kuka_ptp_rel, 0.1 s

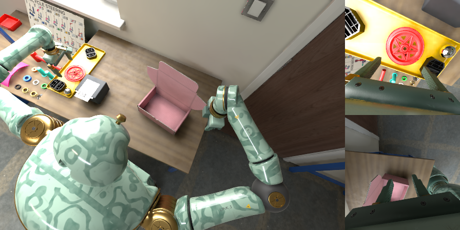R joints 133 45 -96 105 -110 123 -101, 497 -213 1008, -1 -1 -100, -88 -47 1, 50. L joints 112 95 -98 93 124 -107 -39, 406 594 839, -1 0 -100, -95 -32 1, 110. Torso joints 184. Base. Camera 191 -155 1641, 36 12 -93, 53 -84 10

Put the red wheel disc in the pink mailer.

R: PTP_REL {A1 0.03, A2 0.06, A3 0.02, A4 0.08, A5 0.01, A6 0.01, A7 0.02}
L: PTP_REL {A1 -0.89, A2 -0.12, A3 -0.82, A4 -0.09, A5 -1.09, A6 2.36, A7 -1.05}
